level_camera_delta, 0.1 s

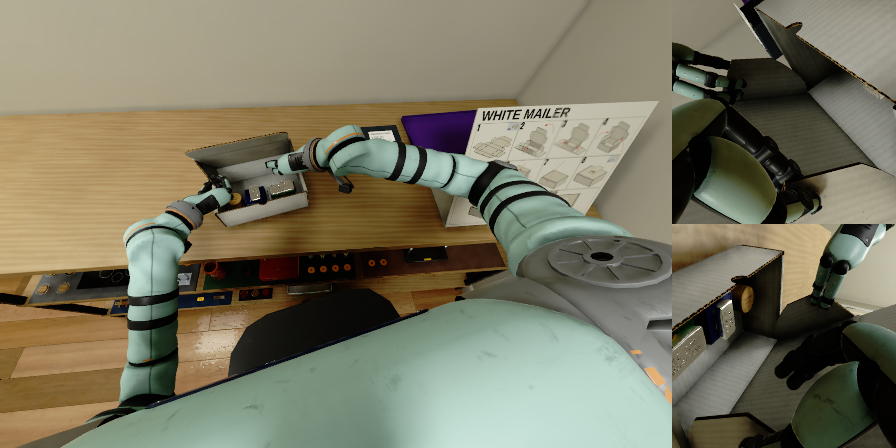R -105 416 387, -24 66 72, -95 0 -31, 50, tips 13 8 104, 17 71 105, 3 71 105. L -271 426 342, -31 24 92, -95 0 -31, 0, tips 15 -22 104, 17 -32 101, 4 -30 100. Base. Head -17 58. Camera 1413, 2 88 47, 100 -2 0

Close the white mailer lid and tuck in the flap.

R513469476493504501499t500500500i500500500m500499500 L501501500500500500500t497471488i497518487m501507494 B500500500
